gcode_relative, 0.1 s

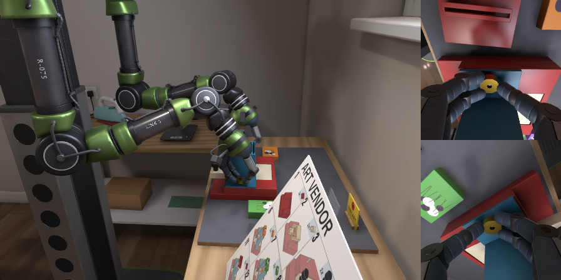R 454 -79 79, 12 19 -97, -86 51 -1, 15, tips 0 -17 144, 12 13 145, -12 16 146. L 460 95 79, -2 -23 -97, 99 -11 0, 14, tips 0 16 143, 12 -16 146, -12 -13 146. Base. Camera 479 -817 506, -13 91 -39, 99 12 -5

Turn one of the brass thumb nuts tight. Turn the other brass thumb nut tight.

T1 G91 G1 X-0.4 Y0.3 Z0.0 A-0.1 B0.3 C4.9 S16.0
T1 M100 (thumb) 0.0 -2.2 0.5
T1 M100 (index) 0.0 1.7 0.5
T1 M100 (middle) 0.0 2.9 0.5
T2 G91 G1 X-0.3 Y0.3 Z0.1 A-0.1 B0.3 C4.8 S15.3
T2 M100 (thumb) 0.0 2.2 0.6
T2 M100 (index) 0.0 -2.8 0.6
T2 M100 (middle) 0.0 -2.2 0.6
